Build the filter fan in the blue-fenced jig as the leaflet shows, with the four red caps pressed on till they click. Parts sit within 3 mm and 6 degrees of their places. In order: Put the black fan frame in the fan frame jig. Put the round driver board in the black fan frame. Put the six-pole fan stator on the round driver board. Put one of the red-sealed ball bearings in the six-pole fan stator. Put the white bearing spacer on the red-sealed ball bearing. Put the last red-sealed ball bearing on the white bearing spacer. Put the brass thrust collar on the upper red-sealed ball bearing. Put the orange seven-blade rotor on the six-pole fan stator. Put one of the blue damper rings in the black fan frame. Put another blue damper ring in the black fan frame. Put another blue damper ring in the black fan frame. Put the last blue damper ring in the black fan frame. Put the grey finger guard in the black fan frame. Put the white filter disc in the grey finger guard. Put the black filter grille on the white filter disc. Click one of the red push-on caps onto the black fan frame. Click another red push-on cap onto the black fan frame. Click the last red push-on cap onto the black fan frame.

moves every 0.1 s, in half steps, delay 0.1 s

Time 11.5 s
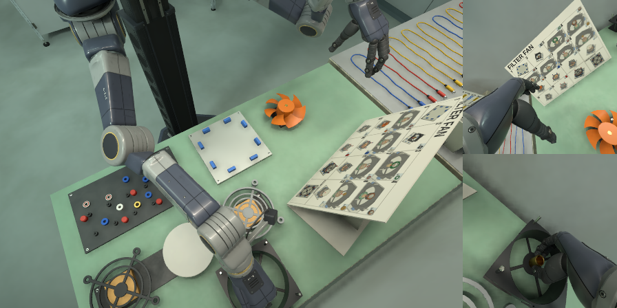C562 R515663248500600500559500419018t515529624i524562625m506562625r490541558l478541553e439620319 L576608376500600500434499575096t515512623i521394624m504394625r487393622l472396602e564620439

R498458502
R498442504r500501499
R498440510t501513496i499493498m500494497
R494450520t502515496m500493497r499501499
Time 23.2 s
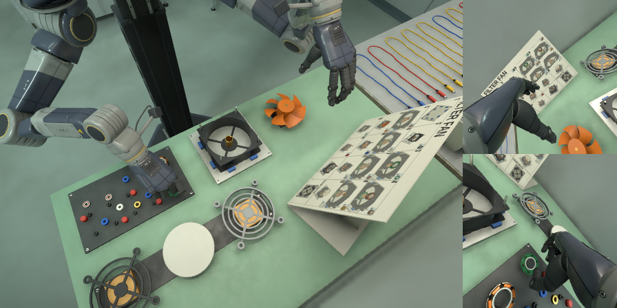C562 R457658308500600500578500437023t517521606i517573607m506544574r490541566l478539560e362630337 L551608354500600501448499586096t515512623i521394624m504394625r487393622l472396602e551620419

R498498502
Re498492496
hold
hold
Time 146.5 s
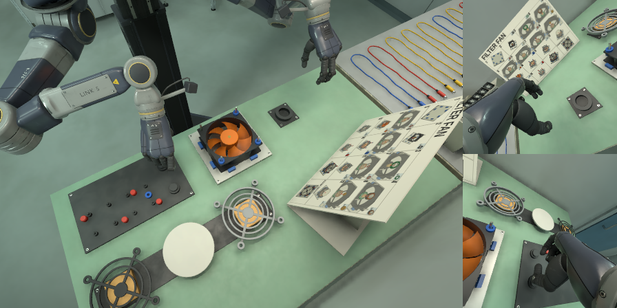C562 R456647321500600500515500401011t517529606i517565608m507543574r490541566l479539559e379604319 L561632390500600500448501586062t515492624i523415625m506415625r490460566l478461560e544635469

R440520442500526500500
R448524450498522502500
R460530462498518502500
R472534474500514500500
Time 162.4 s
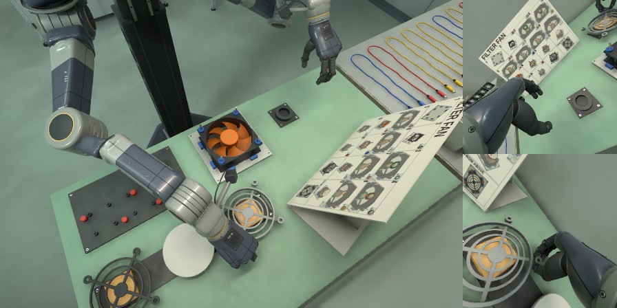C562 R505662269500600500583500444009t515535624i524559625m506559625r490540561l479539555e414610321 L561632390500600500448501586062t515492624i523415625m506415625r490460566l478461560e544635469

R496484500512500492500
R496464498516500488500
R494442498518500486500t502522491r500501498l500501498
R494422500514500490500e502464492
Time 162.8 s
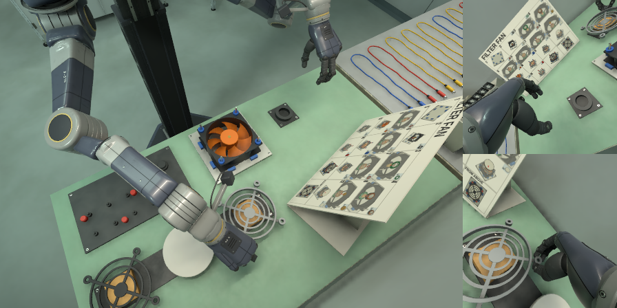C562 R505659269504600506583500444009t516535624i523559625m506558624r490540559l479539553e414610321 L561632390500600500448501586062t515492624i523415625m506415625r490460566l478461560e544635469

R496408504510500494500
R494416514m500491496r499501499l500501499
R492436526
R488460542
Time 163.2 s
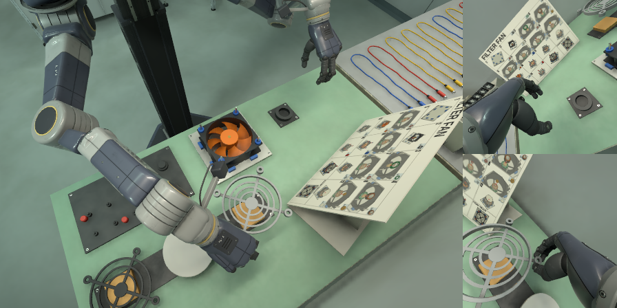C562 R505640270511598516583500444009t516535624i523559625m506558624r490541557l479541551e413602319 L561632390500600500448501586062t515492624i523415625m506415625r490460566l478461560e544635469

R484478556t501522491r500502499l500501500
R478492576e448508494
R474496594e442508496
R472498602e446512500
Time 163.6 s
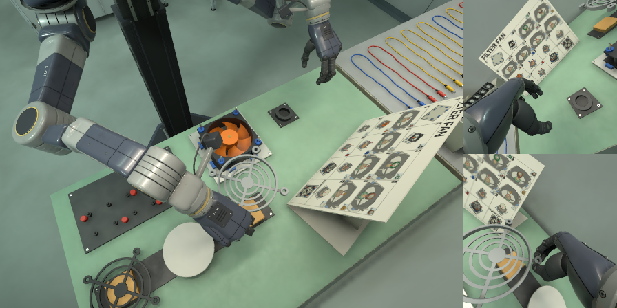C562 R502634280511598515583500444009t516535624i523559625m506558624r490543556l478542551e403603317 L561632390500600500448501586062t515492624i523415625m506415625r490460566l478461560e544635469

R472500606e454512502
R474500608502498500500e462508502
R474500606e470504502
R476502596e476504502
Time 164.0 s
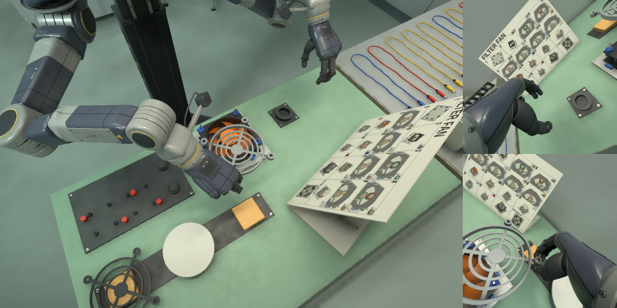C562 R496634303511598515583499444009t515535624i523559625m506558624r490543556l478542551e392605317 L561632391500600500448501586062t515492624i523415625m506415625r490460566l478461560e544635469

R478506582
R484514556
R490518530
R496512514
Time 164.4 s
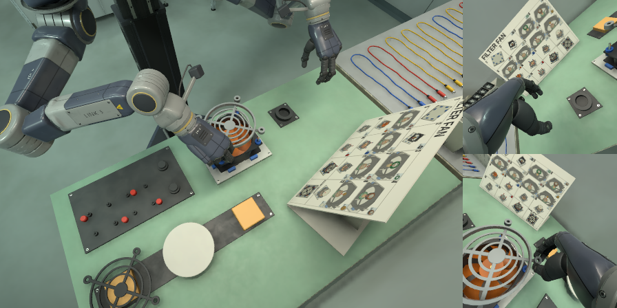C562 R491636323511598515583499444009t515535624i523559625m506558624r490543556l478542551e388606318 L561632391500600500448501586062t515492624i523415625m506415625r490460566l478461560e544635469

hold
hold
hold
hold
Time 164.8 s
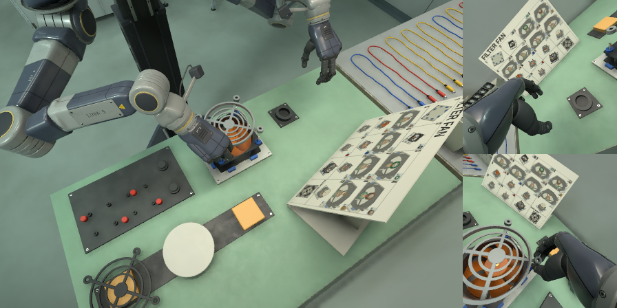C562 R491638325511598516583500445009t515535624i523559625m506558624r490543556l478542551e388607318 L561632390500600500448501586062t515492624i523415625m506415625r490460566l478461560e544635469

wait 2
R498510502498500502500t501522491i498487495m499492497
R498518502496500504500
R498522504494500504500
R498522504494500504500
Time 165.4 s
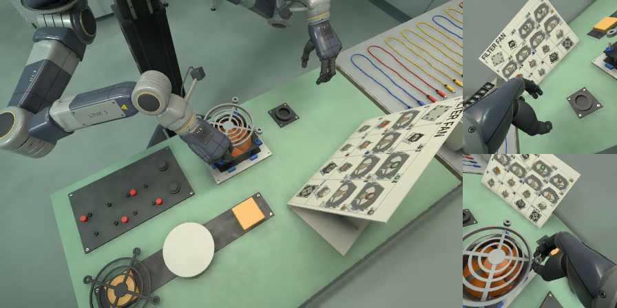C562 R491640325509599514583500445008t515536624i524559625m505559625r490543556l478542551e388608318 L561632390500600500448501586062t515492624i523415625m506415625r490460566l478461560e544635469

R498518502
R498516500
R498514500
R498510502
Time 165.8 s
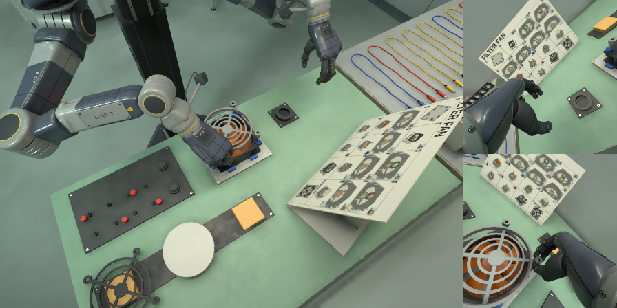C562 R491645325507599512583500445008t514536624i524559625m505559625r490543556l478542551e389609319 L561632390500600500448501586062t515492624i523415625m506415625r490460566l478461560e544635469

R498506502
hold
hold
hold
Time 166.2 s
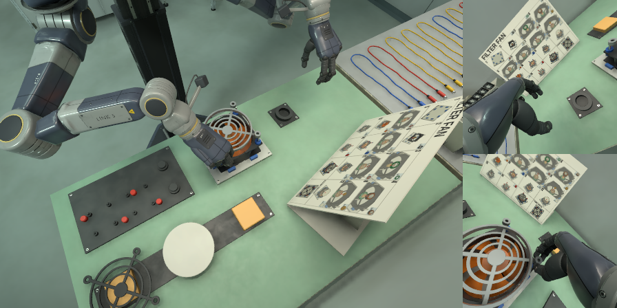C562 R491646325507599512583500445008t514536624i524559625m505559625r490543556l478542551e389610319 L561632390500600500448501586062t515492624i523415625m506415625r490460566l478461560e544635469

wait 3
R498496502496502500500t503520492
R498494502492506502500e508486496
R498494502490506502500
R498494502492506502500
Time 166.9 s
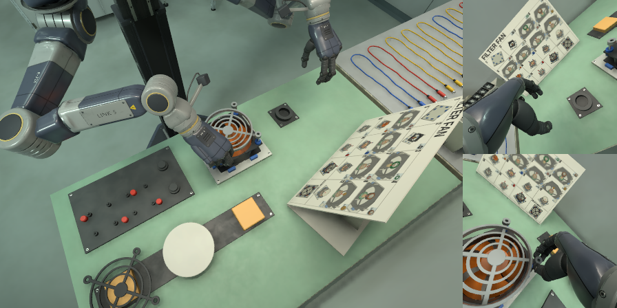C562 R491646325507599508582499443008t514536624i524559625m505559625r490543556l478542551e390609318 L561632390500600500448501586062t515492624i523415625m506415625r490460566l478461560e544635469

R496498502
R496504502498502500500
hold
hold
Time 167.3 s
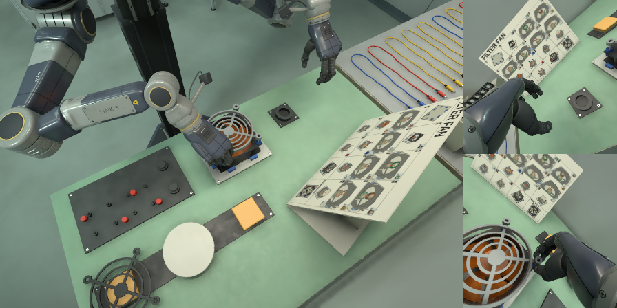C562 R491646325506600504580498440008t514536624i524559625m505559625r490543556l478542551e391608318 L561632390500600500448501586062t515492624i523415625m506415625r490460566l478461560e544635469

hold
hold
hold
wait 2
R498504500502500500500
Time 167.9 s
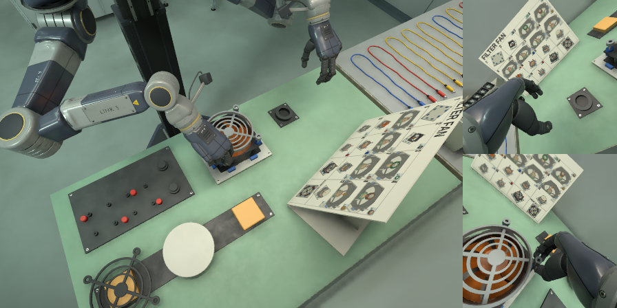C562 R491646325506600504580498441008t514536624i524559625m505559625r490543556l478542551e391608318 L561632390500600500448501586062t515492624i523415625m506415625r490460566l478461560e544635469

R498510500
R498514500502500500500
R498514500
R498512502
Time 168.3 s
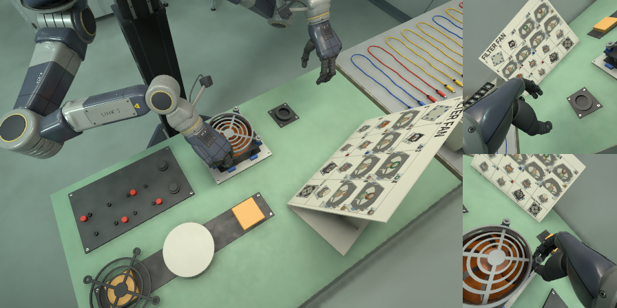C562 R491649325506600506580499441008t514536624i524559625m505559625r490543556l478542551e391609318 L561632390500600500448501586062t515492624i523415625m506415625r490460566l478461560e544635469

R498510502t502515494i498490496m500493497
R498506502t501505498i499497499m500498499
Rt500499500i500501500m500501500
Rt500498500i500502500m500502500
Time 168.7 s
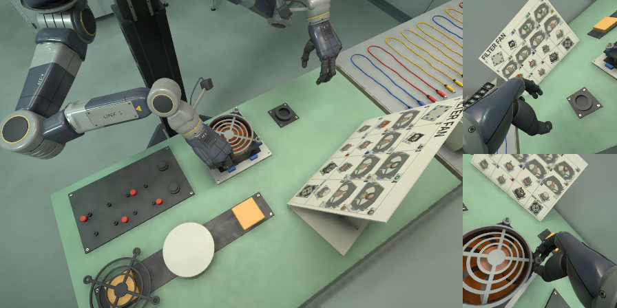C562 R491650325506600506580499440009t514535624i524559625m505559625r490543556l478542551e391611319 L561632390500600500448501586062t515492624i523415625m506415625r490460566l478461560e544635469

Rt500497500i500503500m500503500
Rt500496500i500504500m500504500
R498500500t500497500i500504500m500504500
Rr500499501l500499501
Rt501499500r500499502l500500503
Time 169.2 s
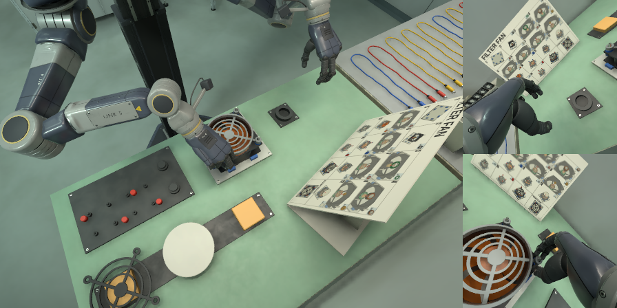C562 R491651325506600506580499440019t514530624i524564625m505564625r490543556l478542551e391611319 L561632390500600500448501586062t515492624i523415625m506415625r490460566l478461560e544635469

Rt501499500m501500500r500498506l500499504
Rm501500500r500499504l501497504
Rt500499501r500498506l501498505
Rr500499505l500500503
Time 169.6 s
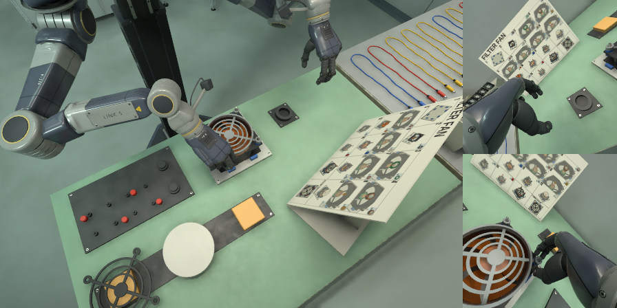C562 R491651325506600506580499440021t515530624i524565625m506565625r490542560l478541554e390611319 L561632390500600500448501586062t515492624i523415625m506415625r490460566l478461560e544635469

R498496502l500500503
R498484502e502484496
R498472500r500500501
R494470492
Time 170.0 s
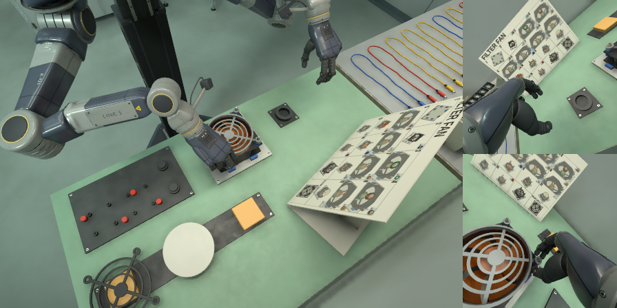C562 R491649325506600506580499440022t515529625i524565625m506565625r490540565l478539559e391610319 L561632390500600500448501586062t515492624i523415625m506415625r490460566l478461560e544635469

R490478480
R482486454498500502500
R476490432498502502500
R470494414498502502500
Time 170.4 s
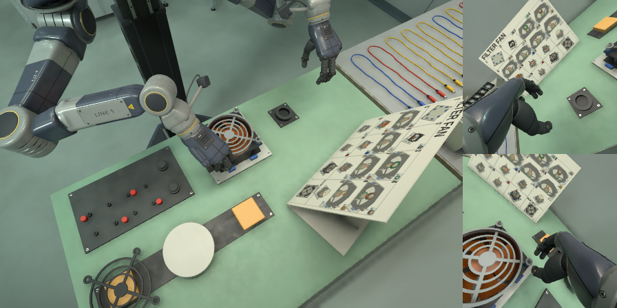C562 R489645320505600505580499440022t515529625i524565625m506565625r490540566l478539559e388607318 L561632391500600500448501586062t515492624i523415625m506415625r490460566l478461560e544635469

R466496402498502502500e472488502
R464496398496502502500
R464498400496502504500
R466504404496502504500
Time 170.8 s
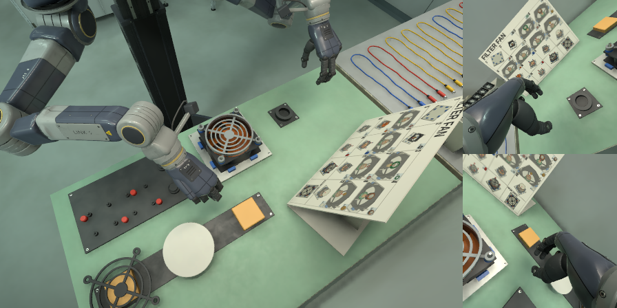C562 R483644298503600503579499439022t515529625i524565625m506565625r490540566l478539559e382605319 L561632390500600500448501586062t515492624i523415625m506415625r490460566l478461560e544635469

R468508408496502502500
R472512420496502502500e502500500
R476516434e504502500
R480524448498502502500e508508500
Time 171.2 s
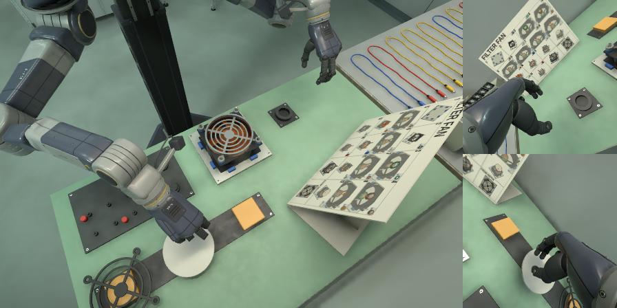C562 R477645280501600502579500438022t515529625i524565625m506565625r490540566l478539559e381606319 L561632390500600500448501586062t515492624i523415625m506415625r490460566l478461560e544635469

R486528462e506512502
R492528476
R494526488498500500500
R496516498
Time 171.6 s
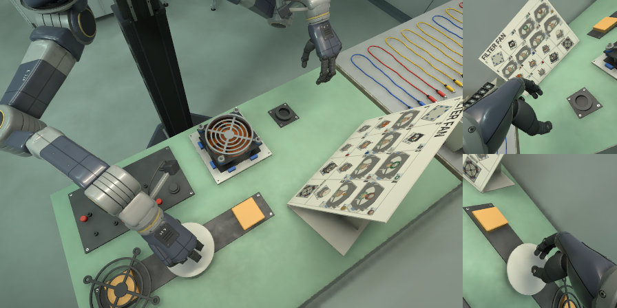C562 R473652268500600501578501438022t515529625i524565625m506565625r490540566l478539559e382608319 L561632390500600500448501586062t515492624i523415625m506415625r490460566l478461560e544635469

hold
hold
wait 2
Rt500498500i500504500m500501500
Rt500483502i500520500m500512501r500500506l501500502
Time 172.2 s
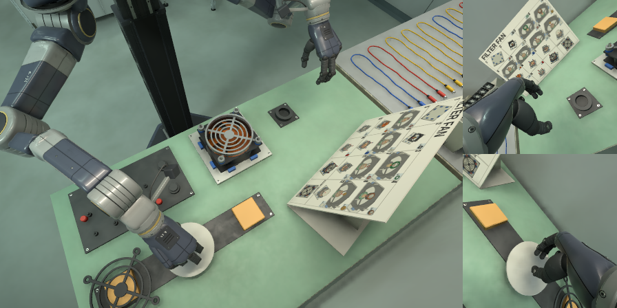C562 R473654268500600500578500438022t515529625i524565625m506565625r490540566l478539559e382609320 L561632390500600500448501586062t515492624i523415625m506415625r490460566l478461560e544635469

Rt500461498i499539496m500532499r498509529l501500517
R498500502t500446487i498552486m499548492r495543547l497519540
Rt498454483i497544483m498549485r494577537l492561539
Rt499472484m498532486r498579510l490581510
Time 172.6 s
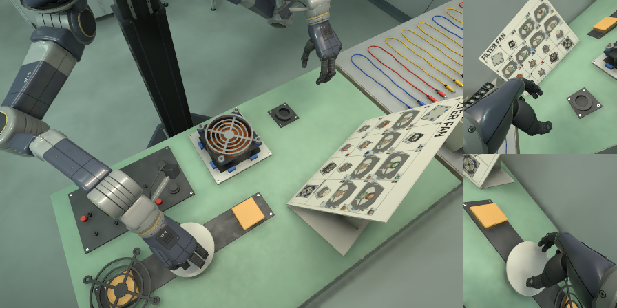C562 R473654268500600500578500438091t515493624i523603622m506595624r488549596l479539579e382609320 L561632390500600500448501586062t515492624i523415625m506415625r490460566l478461560e544635469

Rt501488490i499511492r502546494l493566484
Rt502495495m499507495r503516493l498531479
Rr502508495l500510490
R500508502t500502502i500499501m500501500r501502500l502500501
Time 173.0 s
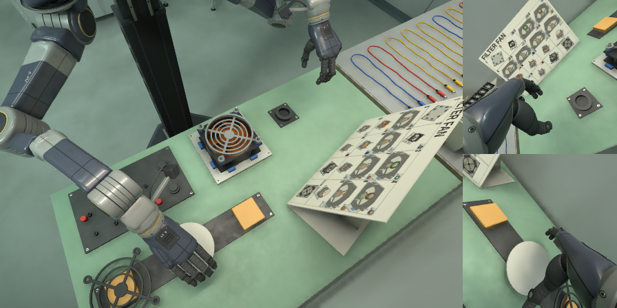C562 R472654268500600500578500438096t515465607i521629607m504628610r487624609l469622587e382609320 L561632390500600500448501586062t515492624i523415625m506415625r490460566l478461560e544635469

R500526502500502500500t500503502i499497502m500498501
R500538502t500502502i500497503m500497503l501498502
R498538500t500501501i500499501m500499501l500499501
R498528500t500503502i500499500m500499500
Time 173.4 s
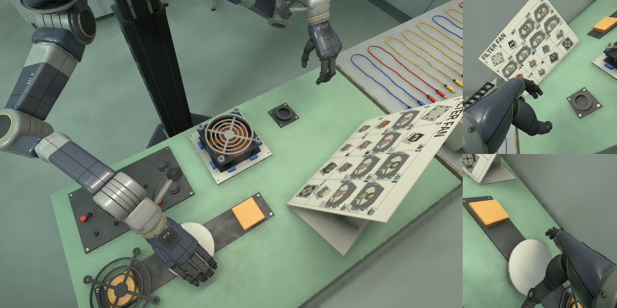C562 R473659268500600500578501437096t515466609i521627609m504628610r488626608l470622587e383612320 L561632390500600500448501586062t515492624i523415625m506415625r490460566l478461560e544635469

R498514502t500501500i500499500m500499500
R498506502t500502501i500498502m500498501r500495504l501496504
Rt500500501m500498503r500497503l501499501
Rt500507507i500491508m500490509r500489508l501493507
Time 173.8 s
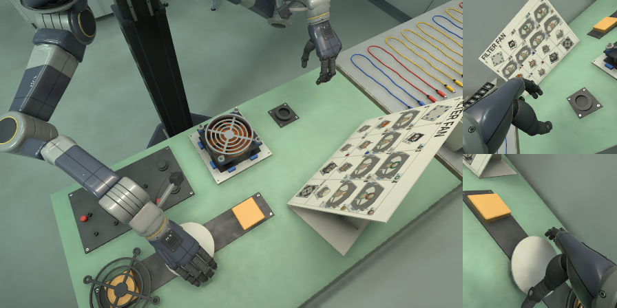C562 R473663268500600500578500437096t515468610i521626610m504626611r488625609l470621588e383614321 L561632390500600500448501586062t515492624i523415625m506415625r490460566l478461560e544635469

R500500502t500510508i500488509m500489509r500489507l501492508
Rt500510507i500487509m500488508r500494504l501491508
Rt500505503i500496503m500496502r500496503l500495504
R498500502t500499498i500498500m500499499l500497502
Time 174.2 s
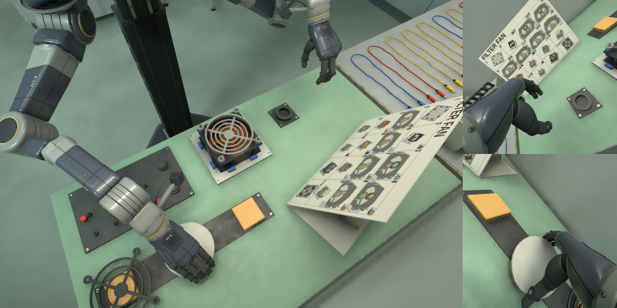C562 R473664268500600500578500437096t515474616i521618617m504618619r488615617l472614595e383614321 L561632390500600500448501586062t515492624i523415625m506415625r490460566l478461560e544635469

R498502502500500500500
R498500502t500501499i500496501m500497501r500498501
Rt499506503i500495503m500495503r500496502l499499501
Rr500498501
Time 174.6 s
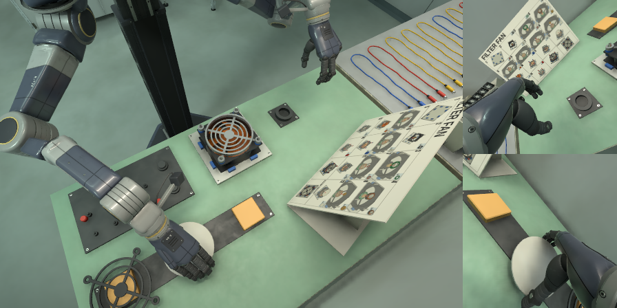C562 R473664268500600500578500437096t516473614i521617617m504617619r488613619l473606601e383615321 L561632390500600500448501586062t515492624i523415625m506415625r490460566l478461560e544635469

hold
Ri500494503r500497501
Rt497502500m501494501r500496501
hold
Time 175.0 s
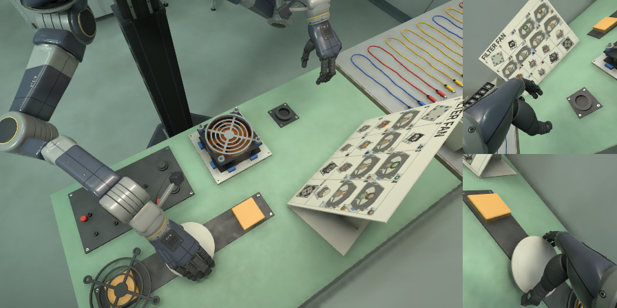C562 R473663268500600500578500437096t517477617i521618618m504617620r488614619l472605602e383615321 L561632390500600500448501586062t515492624i523415625m506415625r490460566l478461560e544635469

hold
R498496502
R498488502e500488496
R498472502e500480494
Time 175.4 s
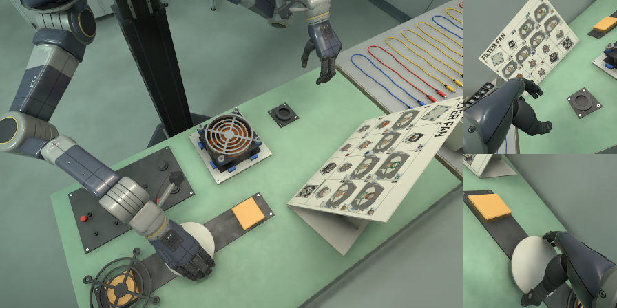C562 R473663268500600500578500437096t516476616i521617618m504617620r488613619l472605602e383615321 L561632390500600500448501586062t515492624i523415625m506415625r490460566l478461560e544635469

R500458506e500478494
R502450516e496478496
R506450526e498480496
R510454538t496502501m501495502r501497501e498478496
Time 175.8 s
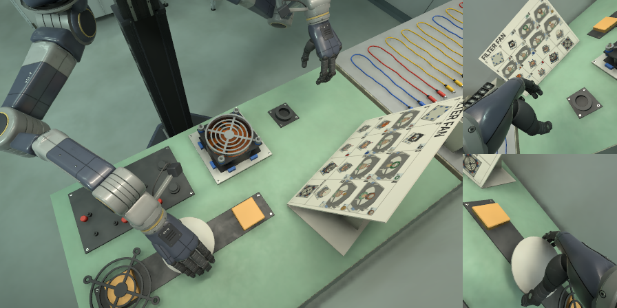C562 R473654270500600500578500437096t516476616i521617618m504617620r488613619l471605602e382610320 L561632390500600500448501586062t515492624i523415625m506415625r490460566l478461560e544635469

R514460550
R518466560
R520470572
R524476582
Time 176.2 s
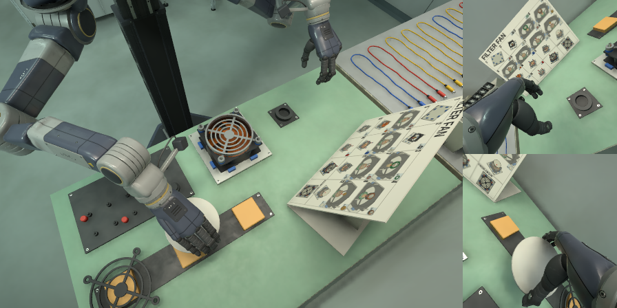C562 R477647280500600500578500437096t514476617i522617618m504617620r488614618l471605602e381606319 L561632390500600500448501586062t515492624i523415625m506415625r490460566l478461560e544635469

R526484588t499502500i499495502e516484494
R530490596
R530492600
R530496602
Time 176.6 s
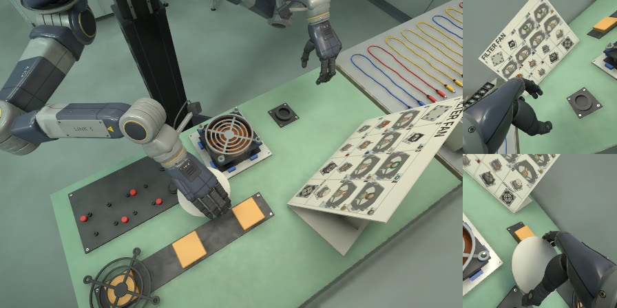C562 R484642302500600500578500437096t515476616i522617618m504617620r488614618l471605602e384603318 L561632390500600500448501586062t515492624i523415625m506415625r490460566l478461560e544635469

R530500604e544494494
R530500604e556494496
R532500602e560496496
R530502600e568496500
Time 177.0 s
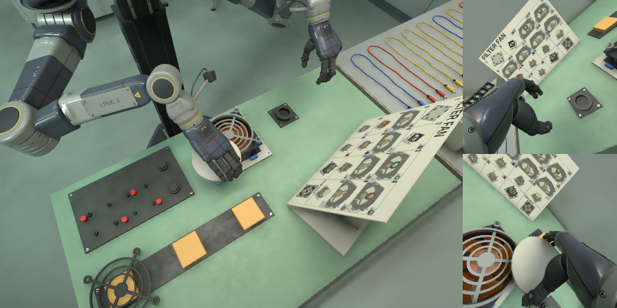C562 R491642325500600500578500437096t515476616i521617618m504617620r488614618l471605602e394602317 L561632390500600500448501586062t515492624i523415625m506415625r490460566l478461560e544635469

R528504594e570496504
R522504578
R516506560
R508510536
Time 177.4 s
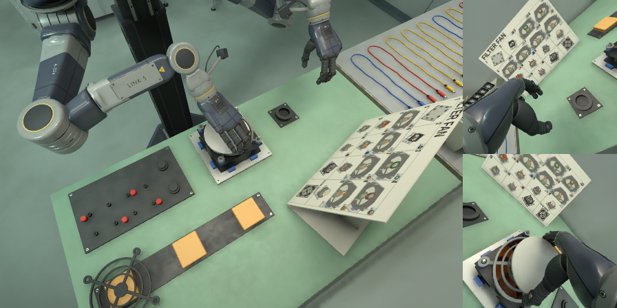C562 R496643342500600500578500437096t515476616i521617618m504617620r488614618l471605602e409601318 L561632391500600500448501586062t515492624i523415625m506415625r490460566l478461560e544635469

R502514518
R498510506t499503501i499495502m500495501r501496501
hold
hold
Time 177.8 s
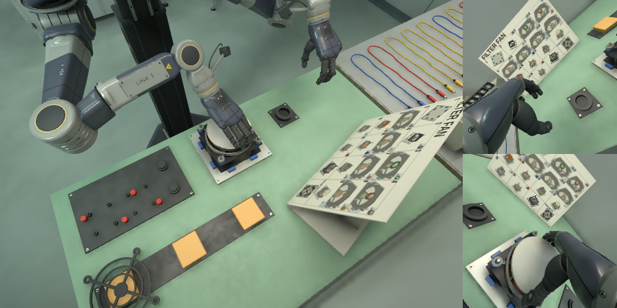C562 R498646347500600500578500437096t516477617i521618618m504618620r488614618l471605602e413603319 L561632390500600500448501586062t515492624i523415625m506415625r490460566l478461560e544635469

hold
hold
Rt496502500
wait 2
R496504500500500498500
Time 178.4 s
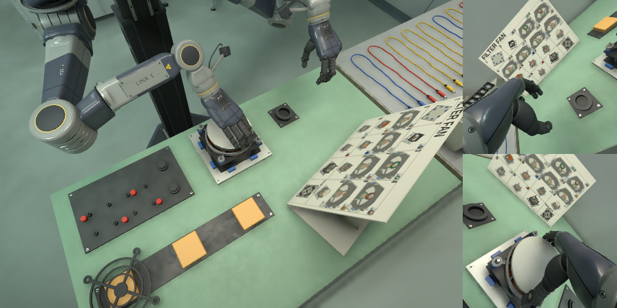C562 R498646347500600500578500437096t516477616i521618618m504618620r488614618l471605602e413603319 L561632391500600500448501586062t515492624i523415625m506415625r490460566l478461560e544635469

R494510500
R494514498502500498500
R498514498t497502501i499496502m500496501r500497501
R498508500t500501500i500499500m500499500r500499500
